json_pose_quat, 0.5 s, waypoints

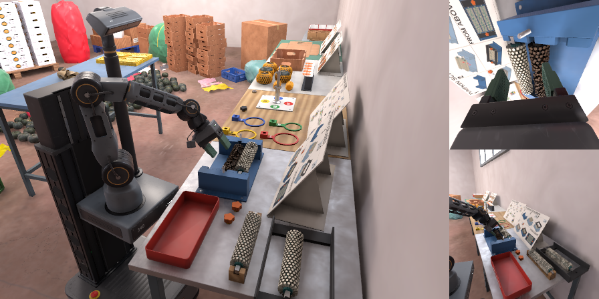R 367 232 152, 62 14 -77, -75 -18 -64, 61. Base. Camera 907 -654 757, -44 74 -51, 87 50 -1
{"arm": {"position": [0.367, 0.232, 0.152], "rotation": [0.263, -0.738, 0.585, -0.212], "gripper": 0.061}, "base": [0.000, 0.000, 0.000]}

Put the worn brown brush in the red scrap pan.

{"arm": {"position": [0.325, 0.308, 0.118], "rotation": [0.279, -0.734, 0.578, -0.224]}, "base": [0.000, 0.000, 0.001]}
